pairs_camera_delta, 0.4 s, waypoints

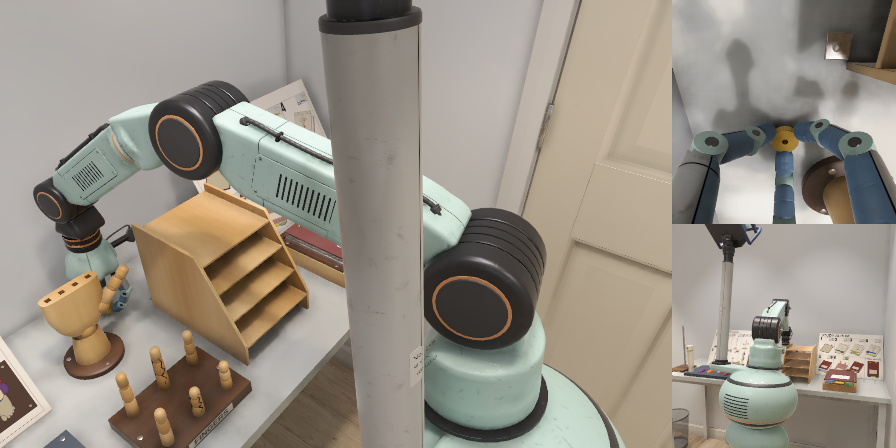R -442 154 986, -1 81 59, 43 54 -73, 21, tips 0 -17 146, 17 9 146, -16 9 146. Base. Camera 1482, 1 -81 -59

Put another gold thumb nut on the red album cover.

position x=+3 y=-116 z=-84 rotation rx=+0.1 ry=+0.3 rz=+0.4 grip=-14 thumb thumb_x=+0 thumb_y=+7 thumb_z=-3 index index_x=-11 index_y=-6 index_z=-5 middle middle_x=+11 middle_y=-6 middle_z=-5
